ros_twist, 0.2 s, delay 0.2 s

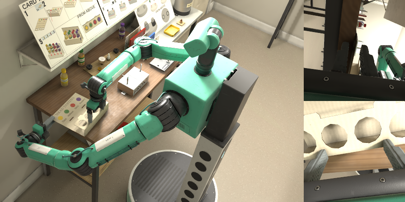R 448 241 68, 0 0 -100, 13 -99 0, 98. L 625 380 2, 14 -99 0, 0 0 100, 20. Base. Camera -318 1137 1459, 32 -61 -73, -81 -57 13

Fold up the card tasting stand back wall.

right_twist: {linear: {x: 0.000, y: 0.000, z: 0.000}, angular: {x: 0.00, y: 0.00, z: 0.00}}
right_gripper: {position: 0.098}
left_twist: {linear: {x: 0.004, y: 0.003, z: -0.005}, angular: {x: 0.00, y: 0.00, z: 0.00}}
left_gripper: {position: 0.020}
cmd_vel: {linear: {x: 0.000, y: 0.000}, angular: {z: 0.00}}
